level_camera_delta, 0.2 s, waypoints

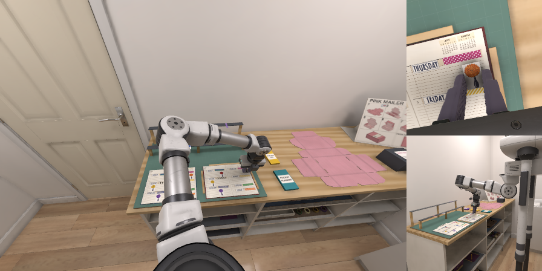R 233 599 450, -2 98 19, 100 0 9, 22. Base. Camera 1477, 0 63 78, 100 0 0

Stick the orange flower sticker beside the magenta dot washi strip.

R500501500500500500499 B500500500
